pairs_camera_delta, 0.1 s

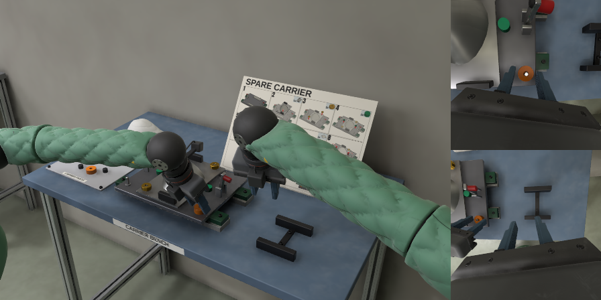R 88 91 985, 15 63 76, 94 16 -31, 37. L -67 139 1125, 30 66 69, 70 34 -63, 42. Base. Camera 726, -1 -88 -48

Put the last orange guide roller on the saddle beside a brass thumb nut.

R: position x=+0 y=+0 z=+0 | L: position x=-10 y=-27 z=-6 rotation rx=-0.1 ry=-0.9 rz=-0.5 | base forward=+0 left=+0 turn_left=+0.0
